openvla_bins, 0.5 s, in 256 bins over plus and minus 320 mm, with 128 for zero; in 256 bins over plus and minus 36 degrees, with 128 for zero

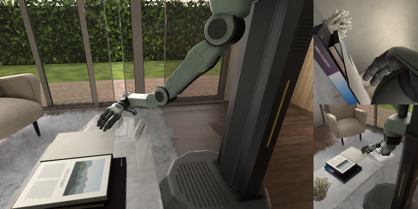R -287 136 980, -52 82 -22, 9 -21 -97, 69, tips 19 12 149, 27 100 150, 5 100 150, -16 101 146. Camera 1003, -1 -92 -40

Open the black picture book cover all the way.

132 113 132 116 189 134 233 128 121 128 128 135 128 128 135 128 128 135 128
